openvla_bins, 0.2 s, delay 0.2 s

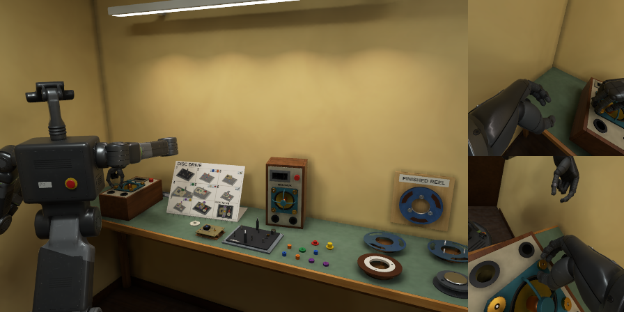R -663 162 2038, 2 96 26, -100 4 -7, 27, tips 15 26 124, 24 68 125, 6 68 125, -10 40 66, -21 39 60. L -873 127 1946, 66 59 47, 42 23 -88, 29, tips 15 -25 124, 24 -68 125, 6 -69 126, -10 -40 66, -21 -39 60. Base. Camera 836, -2 -96 -26

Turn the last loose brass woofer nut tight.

128 128 129 126 62 109 70 128 129 128 128 127 128 128 126 128 128 128 128 128 128 128 128 128 128 128 128 128 78 128 128 128 128 128 128 128 128 128 128 128 128 128 128 128 128 128 128
